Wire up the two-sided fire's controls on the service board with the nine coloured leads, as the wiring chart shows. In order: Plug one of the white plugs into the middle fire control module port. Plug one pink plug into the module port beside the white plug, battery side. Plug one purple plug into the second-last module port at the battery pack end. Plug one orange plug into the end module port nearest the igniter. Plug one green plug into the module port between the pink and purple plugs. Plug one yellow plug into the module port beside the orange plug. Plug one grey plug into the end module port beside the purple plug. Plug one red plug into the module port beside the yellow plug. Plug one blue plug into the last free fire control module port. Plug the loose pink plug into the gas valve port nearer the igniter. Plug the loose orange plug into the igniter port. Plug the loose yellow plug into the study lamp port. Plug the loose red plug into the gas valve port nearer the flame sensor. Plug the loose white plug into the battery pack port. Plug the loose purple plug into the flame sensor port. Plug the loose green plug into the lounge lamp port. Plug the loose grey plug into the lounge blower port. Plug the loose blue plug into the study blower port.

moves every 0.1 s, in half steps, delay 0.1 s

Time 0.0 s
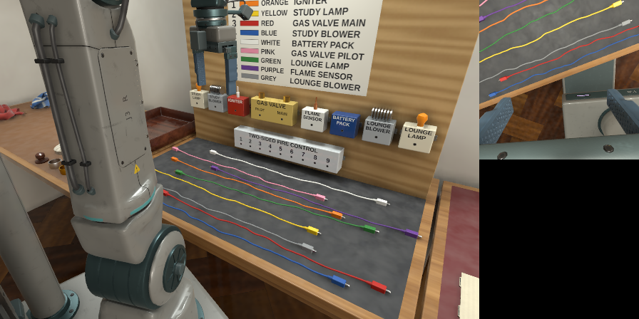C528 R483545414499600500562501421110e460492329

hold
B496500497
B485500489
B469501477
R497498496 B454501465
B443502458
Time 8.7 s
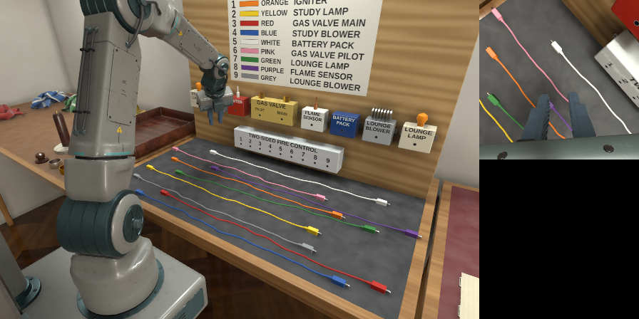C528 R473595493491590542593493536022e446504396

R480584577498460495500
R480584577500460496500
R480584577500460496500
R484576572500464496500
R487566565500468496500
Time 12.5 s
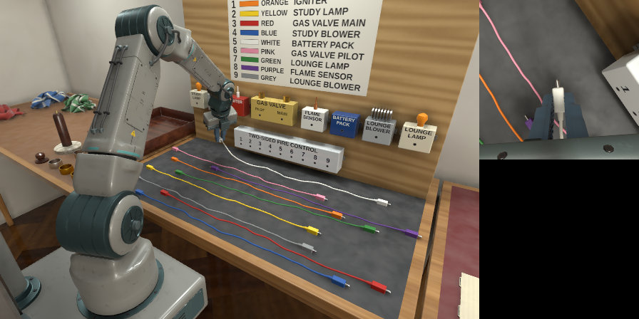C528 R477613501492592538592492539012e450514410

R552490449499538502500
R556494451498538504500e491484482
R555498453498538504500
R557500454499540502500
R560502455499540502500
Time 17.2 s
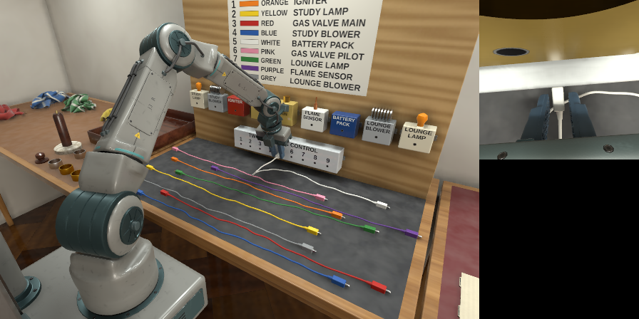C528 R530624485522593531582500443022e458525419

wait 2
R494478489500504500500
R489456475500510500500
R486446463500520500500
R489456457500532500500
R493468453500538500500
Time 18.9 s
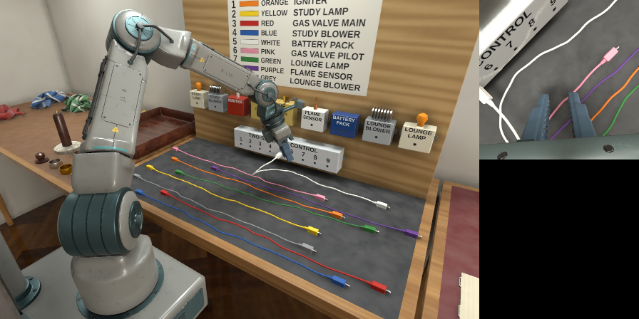C528 R535612455537593508520500402022e441520418

R547508460500538500500
R546514462500538500500
R544516463500540500500
R541522464500540500500
R538528465500540500500
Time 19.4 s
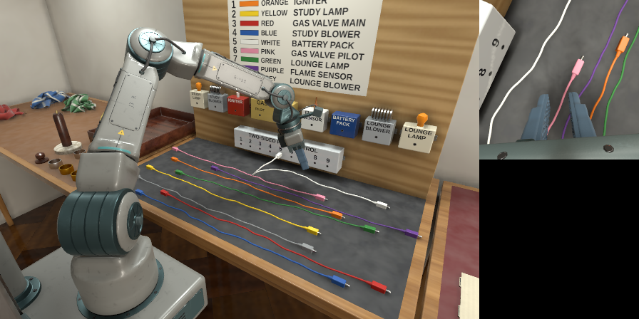C528 R547614445537593495486500401022e447529425

R534532465500538500500
R529538465500538500500
R523542469498538499500
R519544474499538497500
R512530484501524498500
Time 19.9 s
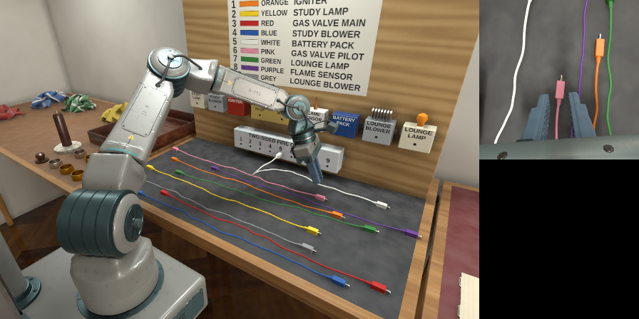C528 R555623436533593482453500412022e455540431

hold
hold
R497498501500500500500
hold
hold
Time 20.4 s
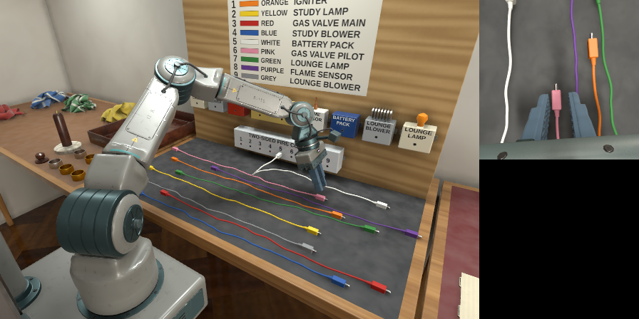C528 R556627434531593479444500417022e457544433

R498522508500504500500
R498544514500508500500
R499548513500508500500
R500534504e503528512
R501522498
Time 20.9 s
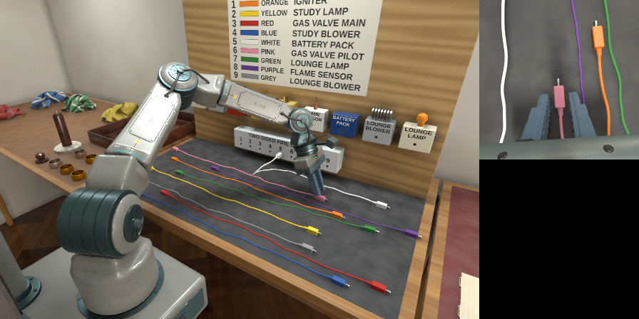C528 R556633437530593478441500420022e457549435

R500518500
hold
hold
R500500500
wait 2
R500502500
R500504500
hold
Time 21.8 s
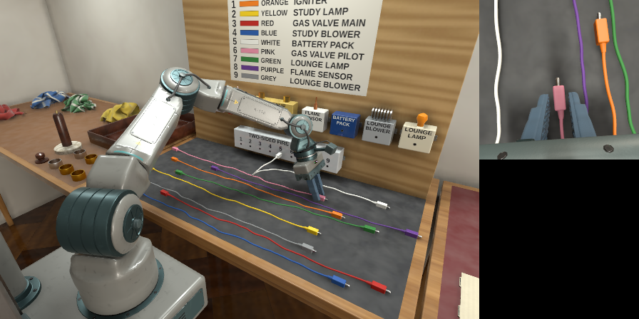C528 R556637436531593478440501420022e458551436

hold
R500504500499500502478
hold
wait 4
R497484501500494500500
R496462505500486500500
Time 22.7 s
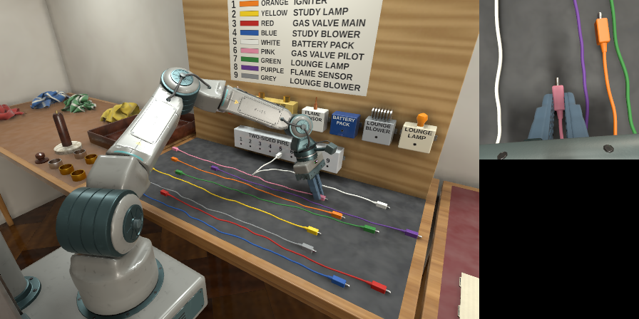C528 R556637437530593478440500420012e458552436

R496448509500474500500
R493450510500466500500
R493454515500462500500
R491454515500462500500
R490456517500462500500
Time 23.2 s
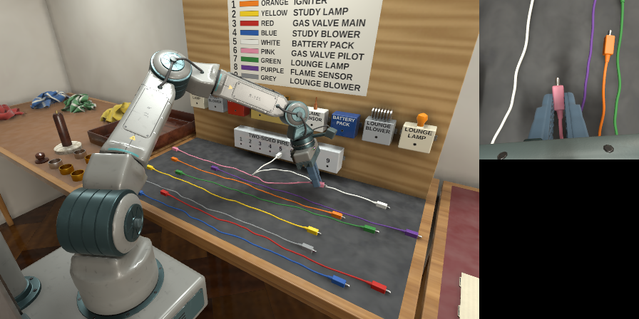C528 R555625439535593486463500407012e455540431

R486458520499460502500
R483460523499460502500
R480462524500460500500
R475470526500462500500e482460472
R469474528500462500500e482464472
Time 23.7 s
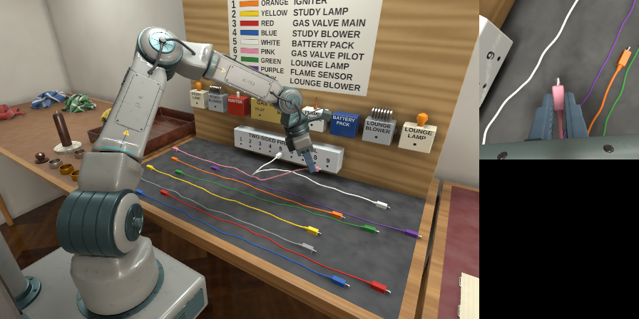C528 R550615445538593499497500400012e452527423

R464484530500462500500e485466471
R461488531500460500500
R460494530500460500500
R460498530500462500500
R460504530501462503500
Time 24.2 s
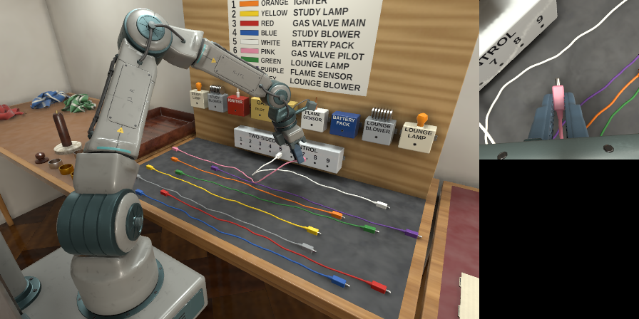C528 R541612452536593511530500405012e448519415

R461508531501462503500
R469516534500462500500
R475520539500460500500
R483524541500460500500
R492526540502462501500
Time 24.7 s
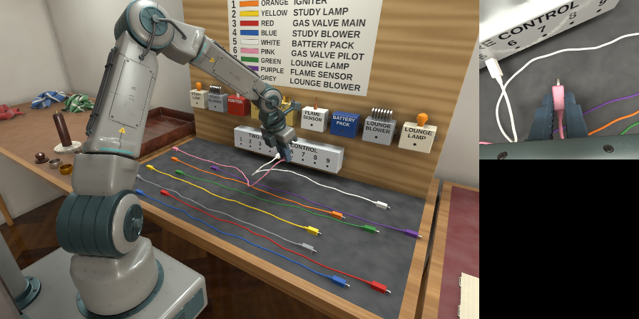C528 R533615461530593522561500420012e450514410

R497528540502462501500
R501530540500462500500
R507532541500472500500e534526518
R509532537500484500500
R506522525
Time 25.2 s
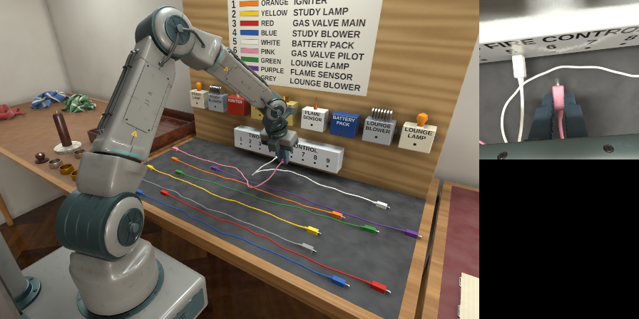C528 R533622471522593530581500441012e460517410

R503508508500498500500
hold
R500500500
hold
hold
R511498510
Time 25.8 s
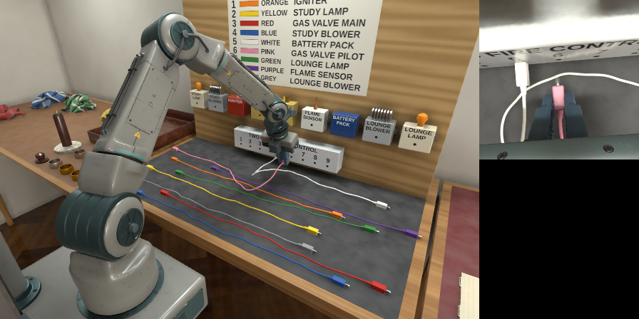C528 R533624473522593531582500442012e462520413

R522498519
R523500522
R516500518
R512500517
R515500520
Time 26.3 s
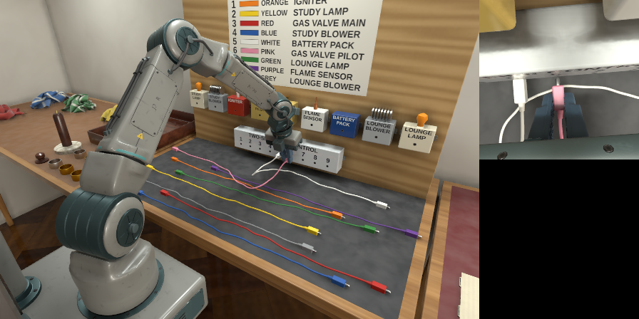C528 R537624477521593530582500442012e464523415

R518500524
R520500527
R519500525
hold
hold
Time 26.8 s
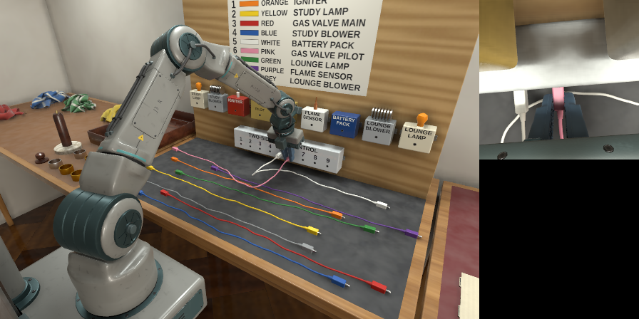C528 R538624479520594529582500442012e465526418

R507500508
R501500498
R499500497
R499498497
hold
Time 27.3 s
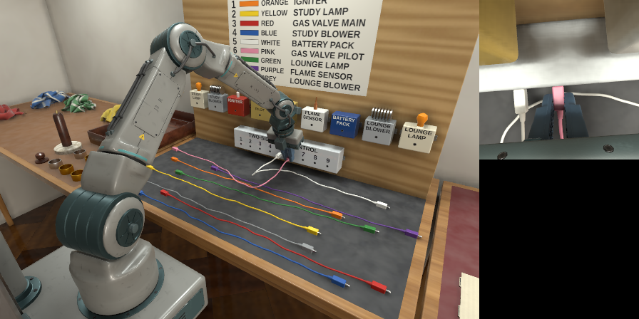C528 R538624479521593530582500443012e465525416

hold
R499498497500500500510
hold
hold
hold
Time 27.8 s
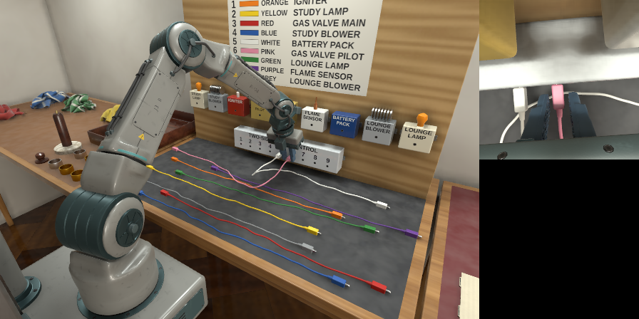C528 R538624478522593530582500442022e465524416

hold
hold
R490478493500496500500
R479454484500492500500
R464444477500480500500
R456454475500468500500
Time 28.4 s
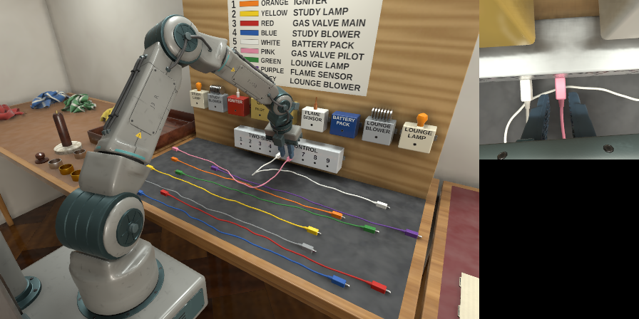C528 R536618476521593531584500446022e463521413

R448468478500462500500
R444476478500460500500
R436484486499460502500e488470464
R434492491499462502500
R431496501499462502500
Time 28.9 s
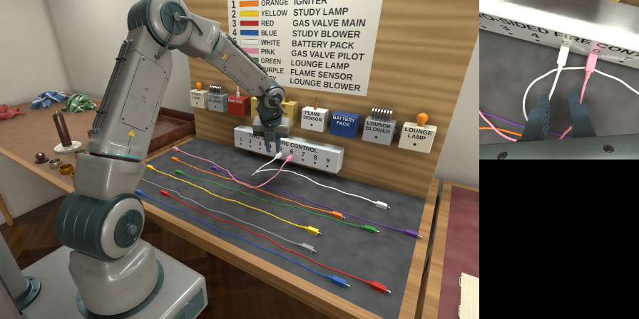C528 R522611471509593536597500476022e461511402

R432498508500462500500
R434502513500460500500
R434504518500460500500
R436504523499462502500
R437504526499462502500
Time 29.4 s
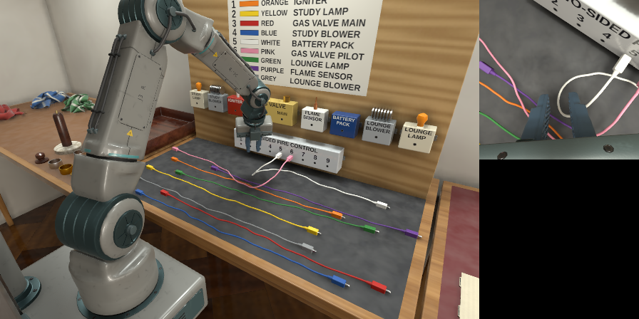C528 R505612474497593537600499510022e459507397

R436506528499462502500
R438508529500460500500
R439512527500460500500
R440516525502462501500
R441520523502462501500e498514523
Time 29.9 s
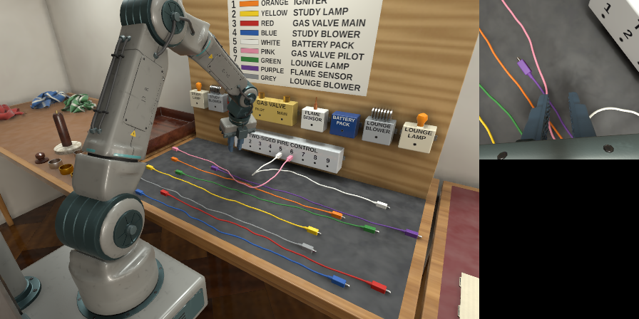C528 R489614480484593534590500543022e459509400

R443526522500462500500
R446532521500462500500
R448538518499462502500
R454542514499462502500
R460544510500464500500
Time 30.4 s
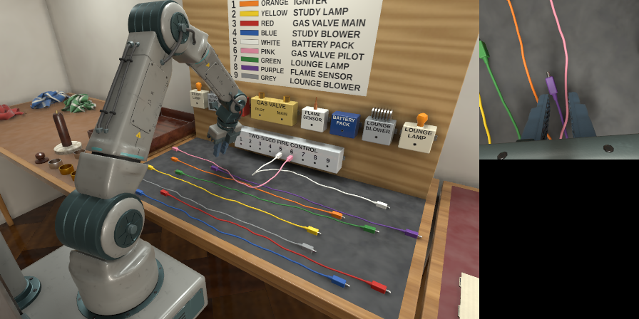C528 R475622485474593527571500570022e459513406

R476532504500476500500
hold
hold
hold
hold
R500522500500494500496
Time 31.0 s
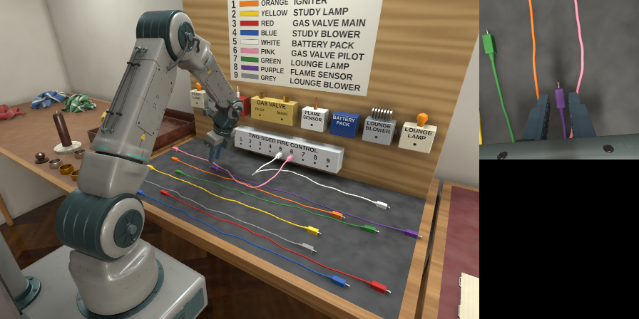C528 R471627486470593522561500579022e461517410

R500542500500490500500
R502548501500492500500
R503534499
R501522498
R498518499
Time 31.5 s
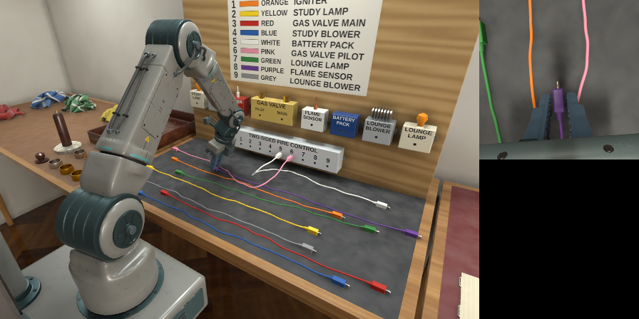C528 R471635486469593521557500582018e464521413

hold
hold
hold
R500502500500500500482
hold
hold
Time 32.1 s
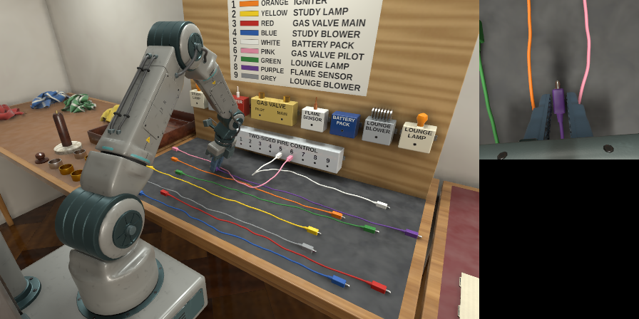C528 R471636486469593521557500582016e465522414

hold
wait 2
R510476498500506500500
R520450494500516500500
R534430489500528500500
R543430487500536500500
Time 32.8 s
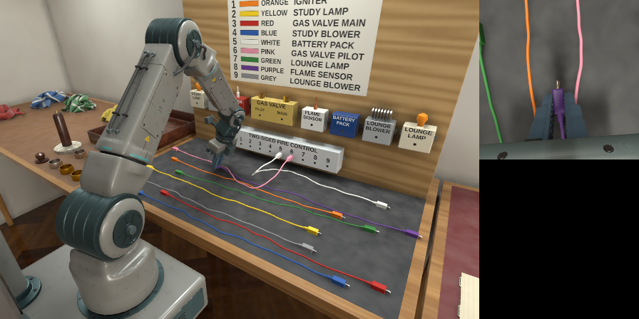C528 R473632486470593523561500579012e464520412

R553436485500542500500e481464465
R561442482500542500500e482470467
R567452478500542500500
R574462475500542500500
R577472467500542500500
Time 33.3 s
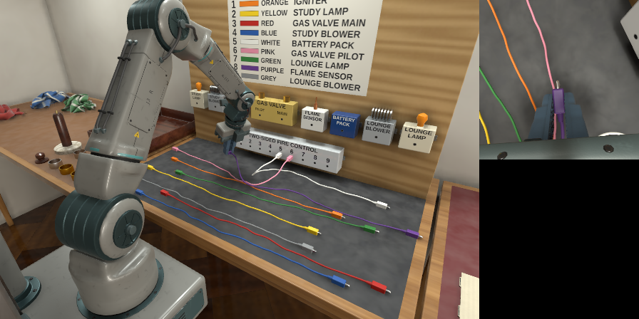C528 R486617482480593532584500554012e460511403

R576480465500542500500
R575486462498542499500
R576492460498542499500
R575496458501542498500
R576498456501542498500
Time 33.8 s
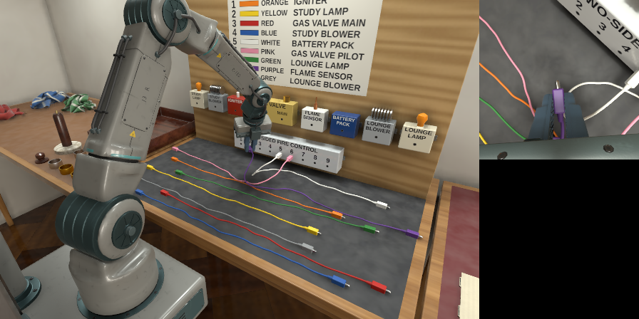C528 R505612473492593536598500520012e461508397

R577502454500542500500
R578504457500542500500
R578510459500542500500e511510510
R578512466498540499500
R578520475498540499500
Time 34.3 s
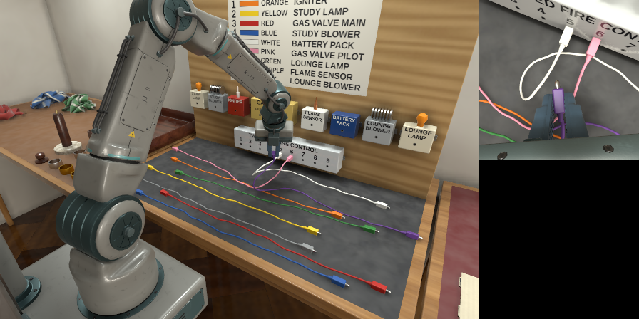C528 R525612462506593537599501483012e464508396

R582526481501542498500
R580532489501542498500
R575538500501540498500
R566540511500530500500
R552536516500518500500
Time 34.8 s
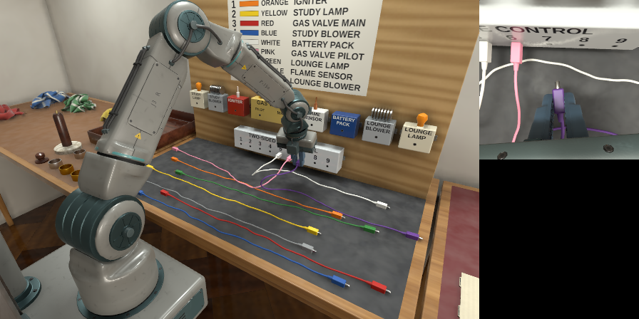C528 R545619459519593532586500450012e470516404

R533522511
hold
hold
hold
hold
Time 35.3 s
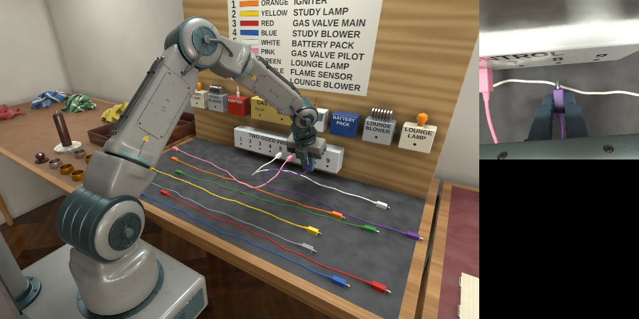C528 R552624461521593531582500443012e475522408

hold
R511500510
R522500519
R523500522
R516498518
R512498517
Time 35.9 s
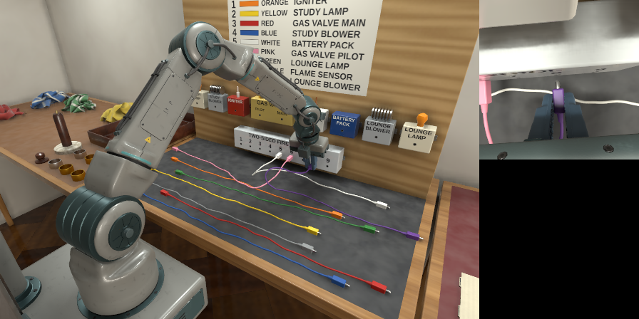C528 R555624464521593531582500443012e476525410

R515500520
R518498524
R519498526
R517498521
hold
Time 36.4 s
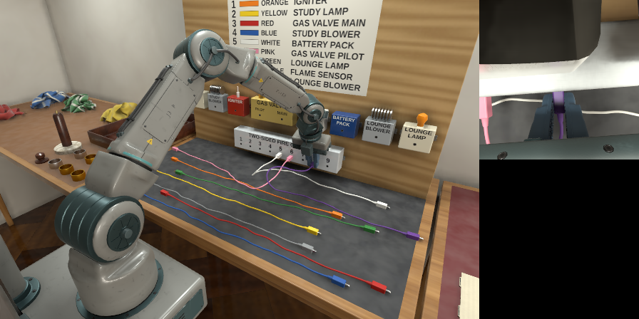C528 R557624467520594529582501443012e478529413

hold
R507500508
R499500497
R498498495
hold
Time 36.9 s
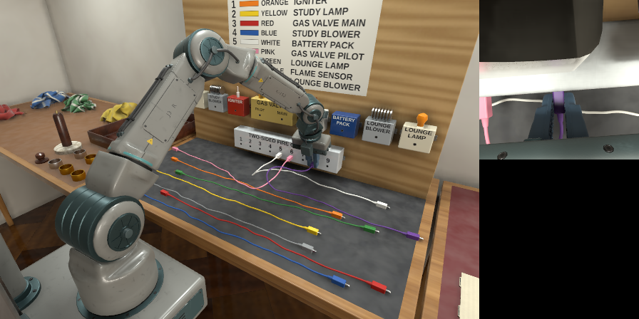C528 R557624467521593530582500443012e478528412

hold
R499498497500500500510
hold
hold
R498500499
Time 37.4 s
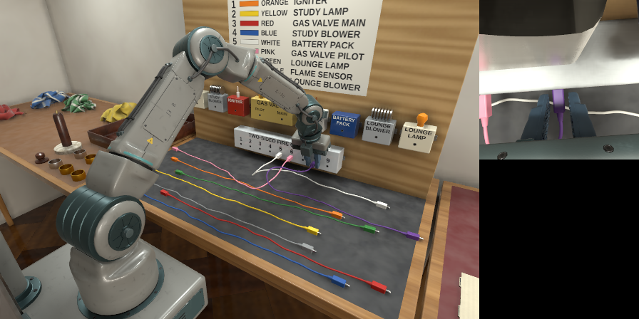C528 R557624466521593531582500443022e477527411

hold
hold
hold
R494478489500504500500e483486499
R489456477500510500500
R486448469500522500500
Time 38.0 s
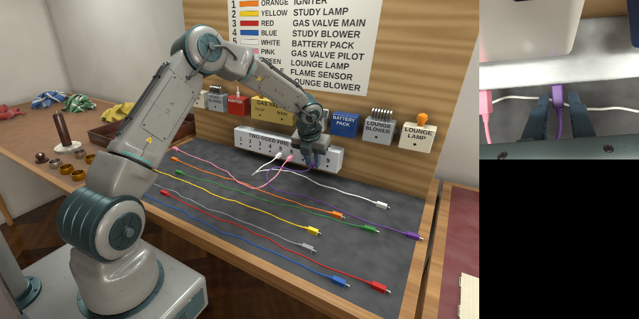C528 R556622465522593530581500441022e476526411

R487460465500532500500
R489470462500538500500
R487474457500538500500
R488482450500540500500
R491488449500540500500
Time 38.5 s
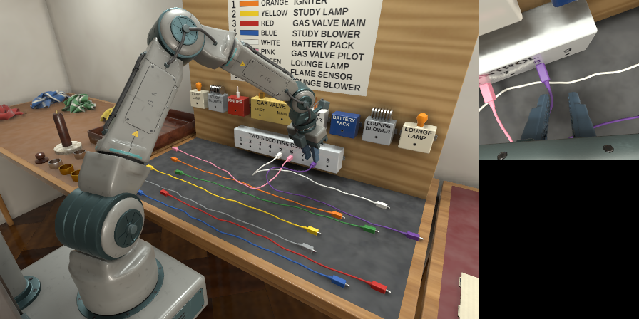C528 R553613455529593523561500421022e466518409

R493492448498540499500
R499496446498538499500
R503500446500538500500
R509502447500540500500
R514504447500540500500
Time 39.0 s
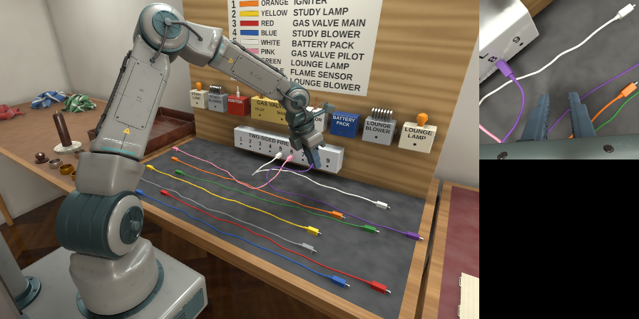C528 R553611442536593512531501405022e458516410

R516506448498540499500e492522527
R519508449500538500500e496526527
R520510452500538500500e503528528
R520514452500538500500
R520518452498540499500
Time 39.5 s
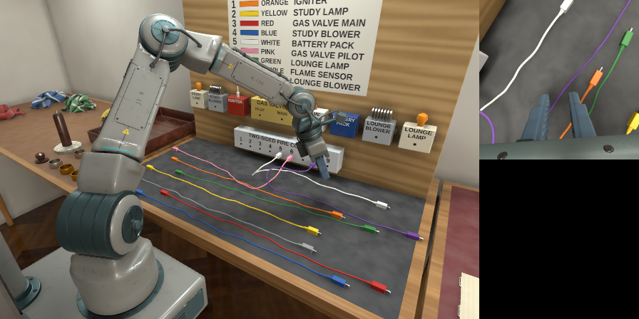C528 R557613429538593499497501400022e457521416

R518524456498540499500
R515530458500540500500
R511534461500538500500
R508538464500538500500
R507542470500538500500
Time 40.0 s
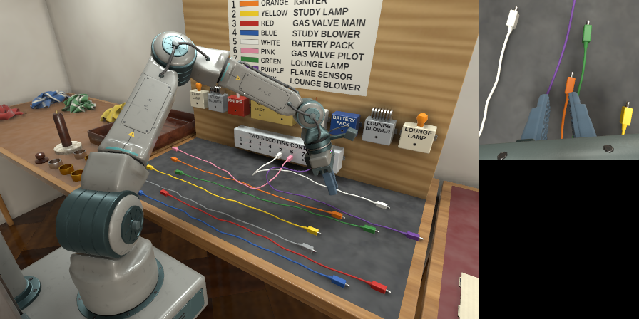C528 R561620419535593487464500407022e460530423

R506540474500538500500
R501528483500524500500
hold
R498500499
hold
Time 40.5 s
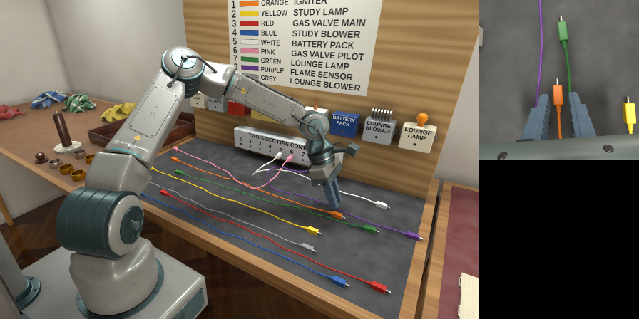C528 R562627414531593480445500417022e463539428

hold
R500500500
R500504500500502500496
R504522500500504500500
R509542500500506500500
R509542500
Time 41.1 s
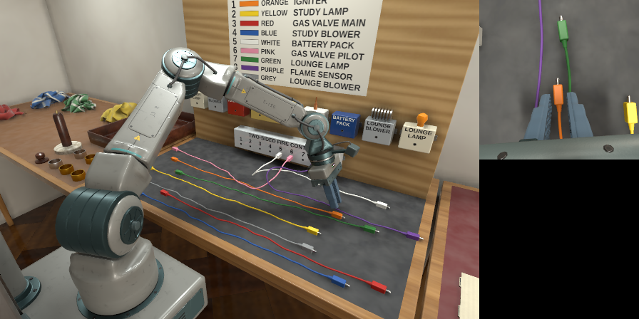C528 R562629414531593479444500417018e464540428

R506528501
R505512504
R505508509
R503510508
R501516503
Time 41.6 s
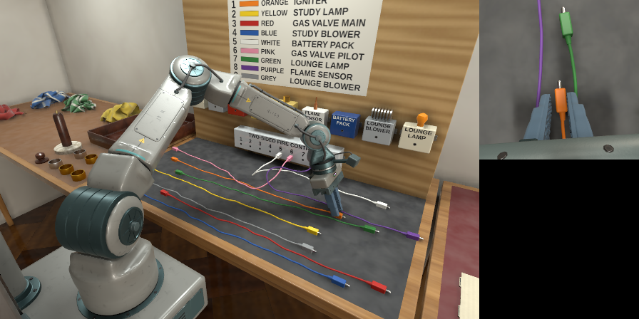C528 R564635415531593479442500418018e467544430

hold
hold
R501504498499502502482
hold
hold
